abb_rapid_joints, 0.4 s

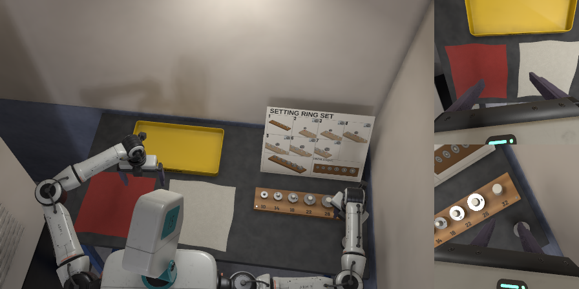R joints 82 91 -81 83 85 -85 36, 385 -635 85, 9 -10 -99, -69 -72 1, 63. L joints 107 28 -97 87 -75 92 -122, 497 127 170, 0 0 -100, 0 -100 0, 128. Torso joints 350. Base. Camera -332 -199 1739, 54 3 -84, 3 -100 -2
T_ROB_R: MoveAbsJ [81.9,90.5,-80.5,83.0,85.1,-85.4,36.4], vmax, fine, tool0;
T_ROB_R: g_MoveTo 63.2;
T_ROB_L: MoveAbsJ [106.6,28.3,-96.8,86.7,-75.5,92.1,-122.1], vmax, fine, tool0;
T_ROB_L: g_MoveTo 128.0;
Set_torso [349.8];
Set_base [0.0,0.0,0.0];

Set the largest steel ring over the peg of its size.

T_ROB_R: MoveAbsJ [81.2,98.5,-81.8,90.0,83.5,-83.2,51.6], vmax, fine, tool0;
T_ROB_R: g_MoveTo 76.2;
T_ROB_L: MoveAbsJ [107.0,28.2,-96.6,86.4,-75.2,92.5,-122.2], vmax, fine, tool0;
Set_torso [345.7];
Set_base [0.2,0.0,0.0];
